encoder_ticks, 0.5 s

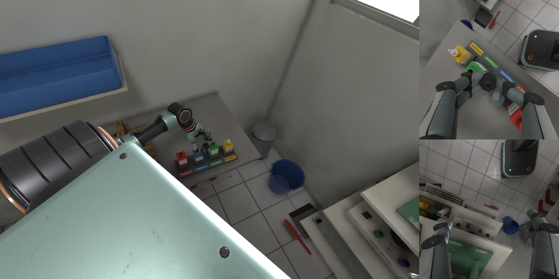R joints -6 77 124 76 -92 -57, 374 -404 368, 0 0 -100, 0 100 0, 126, tips 0 -75 146, 12 74 147, -12 74 147. L joints -8 38 100 54 -75 12, 438 353 178, 23 -29 -93, -97 -17 -19, 20, tips 0 19 145, 12 -18 146, -12 -18 146. Torso joints 925. Base. Head 40 55. Camera 107 46 875, 44 37 -82, 64 -77 0
1979,2923,3455,2911,999,1396,126,0,-75,146,12,74,147,-12,74,147,1961,2481,3181,2657,1199,2186,20,0,19,145,12,-18,146,-12,-18,146,925,0,0,2048,2502,2675

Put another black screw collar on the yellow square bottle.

1976,2930,3457,2914,1006,1399,126,0,-75,146,12,74,147,-12,74,147,2291,2179,2900,2206,1010,2240,5,0,4,139,12,-6,142,-12,-7,142,925,0,0,2048,2500,2675
